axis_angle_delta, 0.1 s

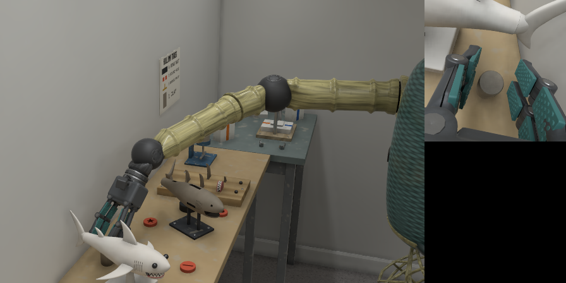R 814 488 86, 14 68 -72, 98 -18 1, 45. Camera 117 1463 808, 36 -86 -37, -92 -40 3

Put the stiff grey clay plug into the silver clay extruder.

position: 0.2 0.7 -0.9; rotation: 0.36 -0.77 -0.53 0.4
